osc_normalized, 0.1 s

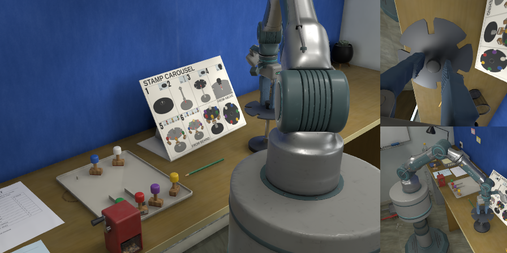R 537 -401 173, -1 0 -100, 99 -16 -1, 41. Base. Camera -465 636 755, 74 -52 -43, -58 -81 -1

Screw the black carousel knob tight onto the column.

[-0.007, 0.025, -0.003, 0.004, -0.006, 0.330, 0.08, 0.000, 0.000, 0.000]
